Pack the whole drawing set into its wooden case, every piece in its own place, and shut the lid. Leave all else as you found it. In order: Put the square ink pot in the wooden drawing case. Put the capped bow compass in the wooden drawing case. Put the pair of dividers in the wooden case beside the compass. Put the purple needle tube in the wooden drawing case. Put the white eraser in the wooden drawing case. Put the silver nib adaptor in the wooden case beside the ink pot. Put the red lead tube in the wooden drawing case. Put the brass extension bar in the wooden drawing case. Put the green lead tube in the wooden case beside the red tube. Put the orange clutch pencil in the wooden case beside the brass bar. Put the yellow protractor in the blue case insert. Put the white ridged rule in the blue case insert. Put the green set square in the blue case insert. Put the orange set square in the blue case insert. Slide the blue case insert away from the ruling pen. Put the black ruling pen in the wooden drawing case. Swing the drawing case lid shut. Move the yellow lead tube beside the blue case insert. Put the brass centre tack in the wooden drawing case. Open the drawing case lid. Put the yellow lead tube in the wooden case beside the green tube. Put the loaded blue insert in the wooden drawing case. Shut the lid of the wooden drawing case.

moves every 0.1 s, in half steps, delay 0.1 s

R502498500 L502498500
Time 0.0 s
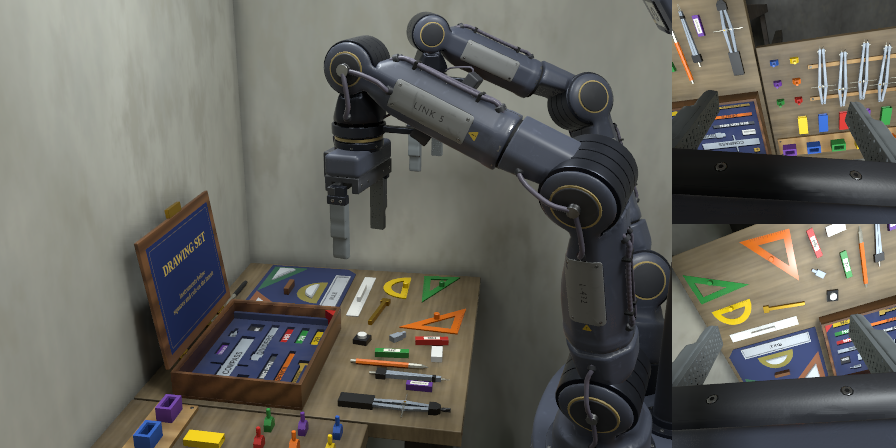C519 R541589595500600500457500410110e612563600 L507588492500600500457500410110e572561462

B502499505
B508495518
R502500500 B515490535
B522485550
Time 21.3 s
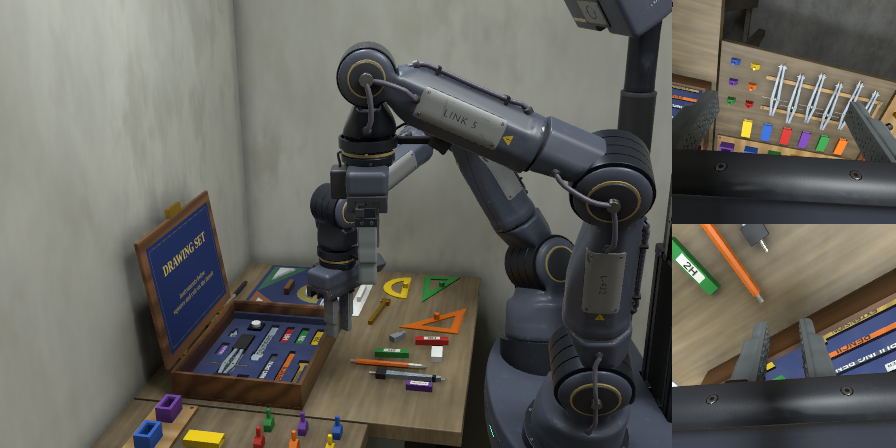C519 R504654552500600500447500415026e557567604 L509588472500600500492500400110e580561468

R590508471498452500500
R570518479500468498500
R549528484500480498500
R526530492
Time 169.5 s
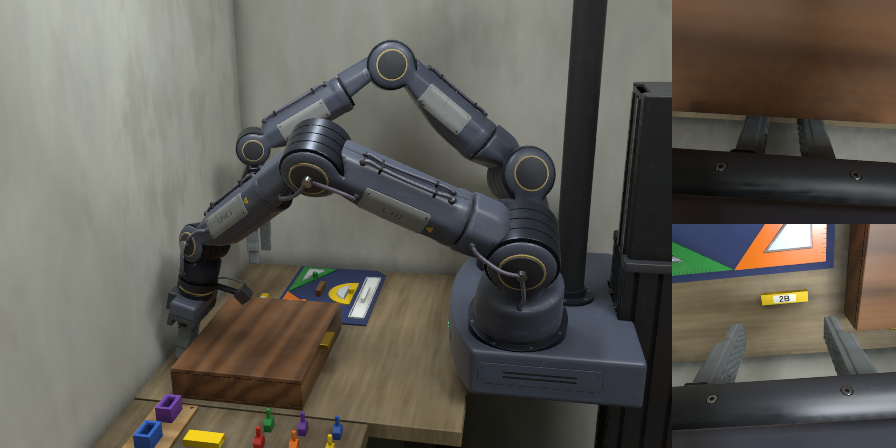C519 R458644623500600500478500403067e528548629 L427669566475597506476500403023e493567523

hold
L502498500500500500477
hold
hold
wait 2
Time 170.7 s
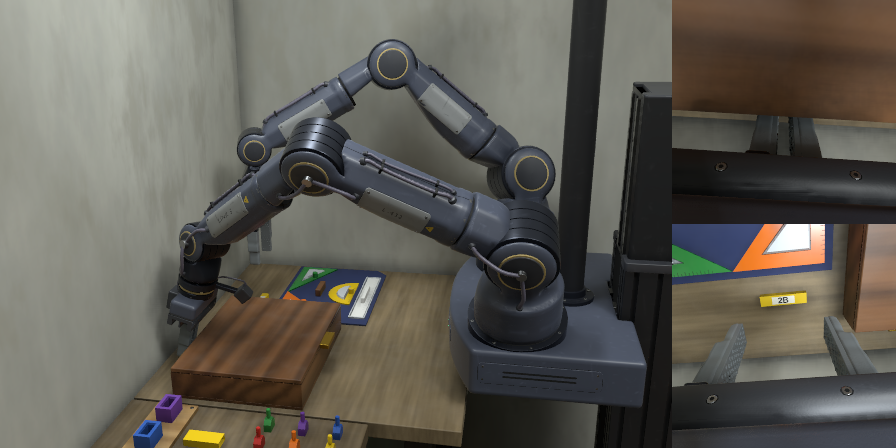C519 R459644621500600500478500403067e528548628 L427668566475597506476500403009e493566523

R542506430504500511500 L504422499
R553508411505500515500 L506416493499500496500
R559508400504500517500 L512426482497500495500
R561510399504500519500 L526448459497500493500
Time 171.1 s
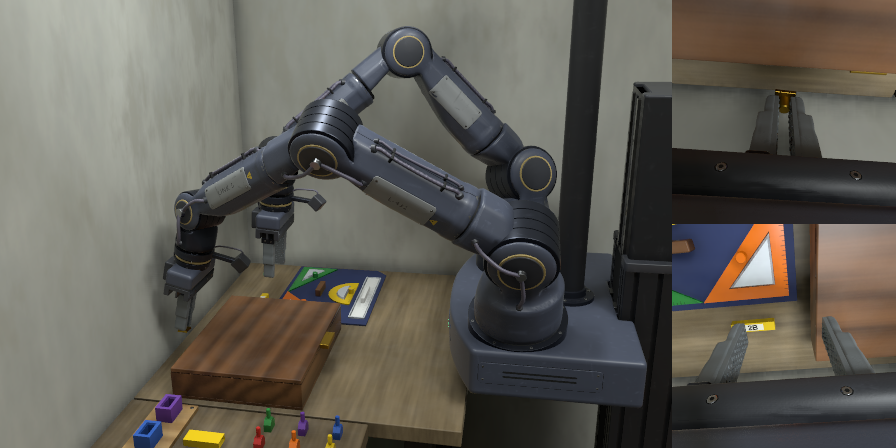C519 R470646603490599503478500403064e536539618 L428651564478597506476500403009e498558520

R559510400503500521500 L541470433498500491500
R559510400505500522500 L553484407498500489500
R556508406505498522500 L560490397497500487500
R552508413504498519500 L563492393497500487500
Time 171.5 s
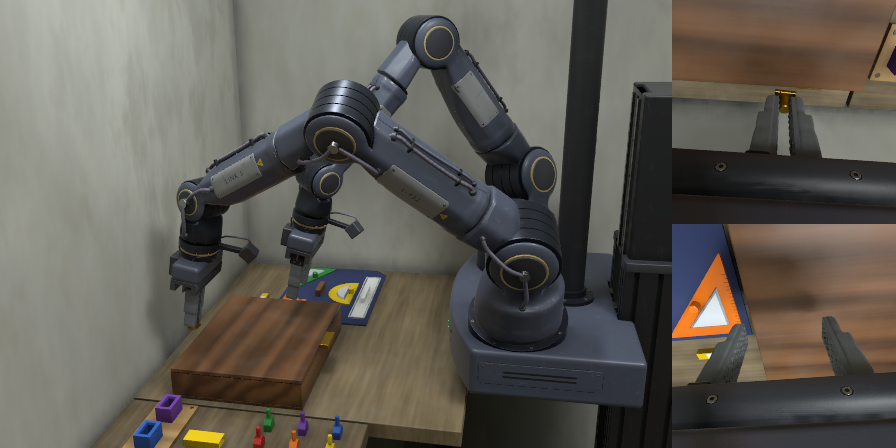C519 R481648582474596506478501402064e546534600 L438647547484599504476500403009e505550508

R551508417502500517500 L562492395497500487500
R552508413502500517500 L565492392495500487500
R552508413503500515500 L565492394495500487500
R546508422503500513500 L564492397497500487500e543482446
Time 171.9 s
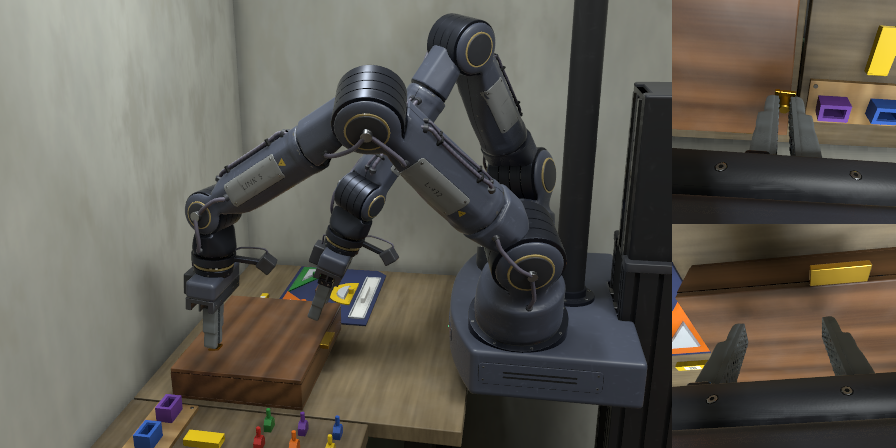C519 R490650567464593508478500402064e555534586 L449645527492600502475500403009e512545499

R539510437502500509500 L558492406498500489500
R521518460501500506500 L548494421498500491500
R504526482 L538494441
R493530496 L526496459
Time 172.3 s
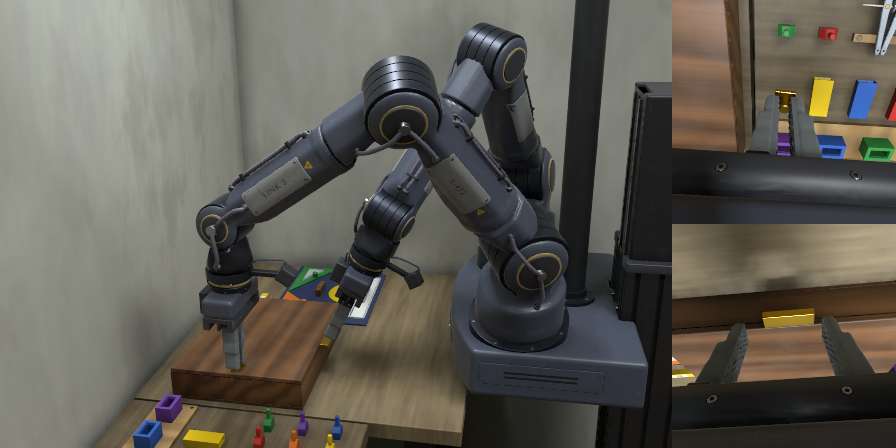C519 R496654555459591509478500402064e564539570 L460644508499600500475500403009e522540489

R491528502 L518496473498500498500
R493522505 L509498488
R495514505500498500477
R497506503
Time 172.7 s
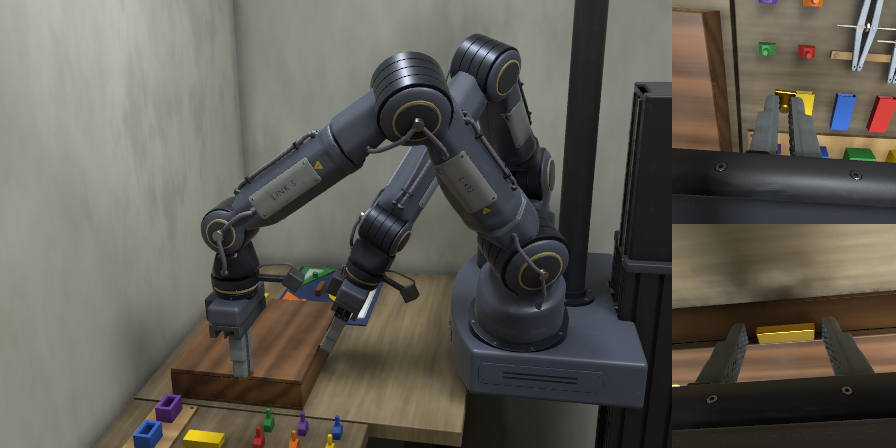C519 R494659556459591509478500402064e561543568 L462644504501600500475500403009e524540488

R500502500500500500500
hold
hold
hold
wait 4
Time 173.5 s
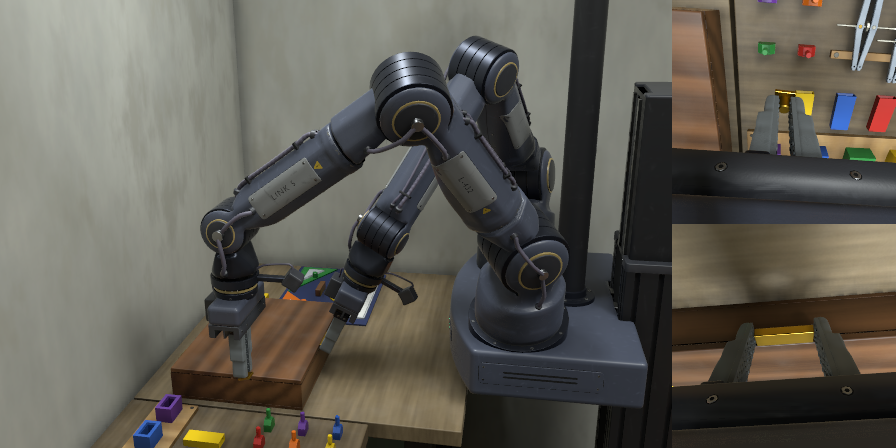C519 R494659555459591509479500402050e561543568 L462644504501600500475500403009e524540488

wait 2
R503492503 L502496502
R503484503
R501470504500500502500
R501454504
R495430505501500504500
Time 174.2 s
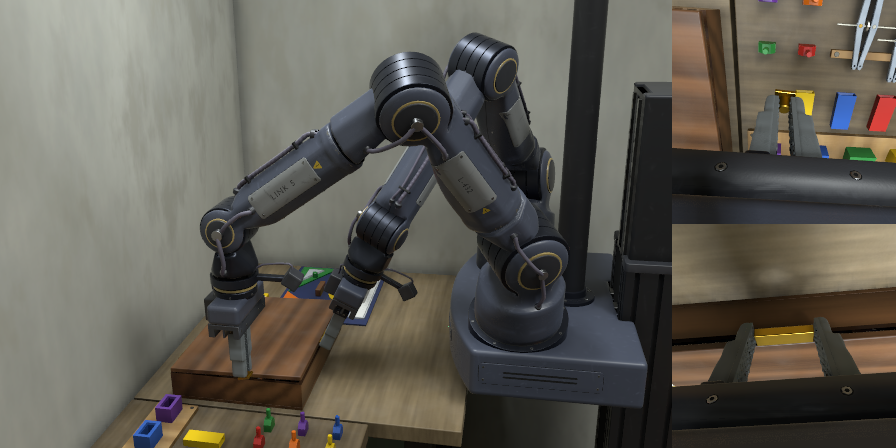C519 R494656555459591509478499402050e562540571 L462644504501600500475500403009e524540488

R488410508
R475396509503498505500
R467394511
R456400513501500506500
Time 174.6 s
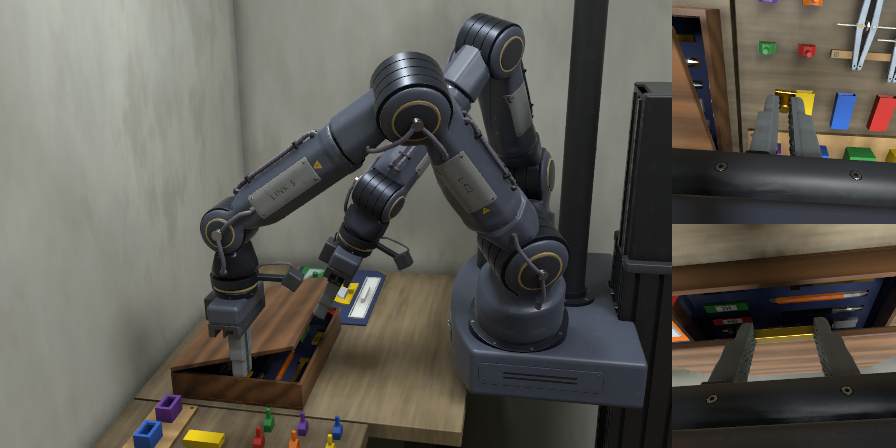C519 R490638556457590510478500402050e566532581 L462644504501600500475500403009e524540488

R447400515501500506500
R439408517
R433416518501500506500
R422422519501500506500
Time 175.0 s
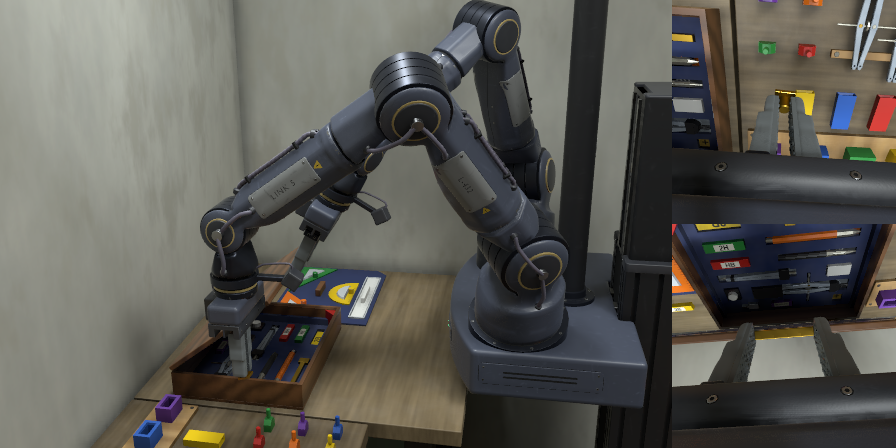C519 R478619559455589510478500402050e563529589 L462644504501600500475500403009e524540488

R418432519501500506500
R411440521501500506500
R407448522
R407460522501500504500
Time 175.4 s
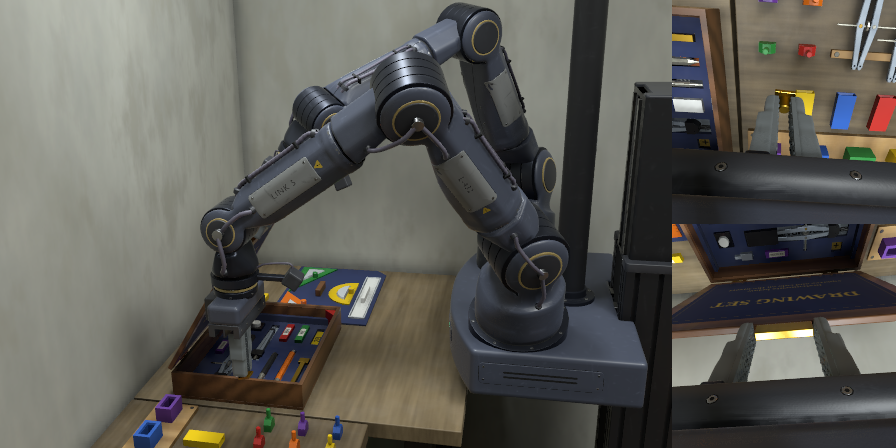C519 R463607562453588511478500402050e557531591 L462644504500600500475500403009e524540488

R407470522501500506500
R409478521
R414486520501500504500
R427494516501500504500
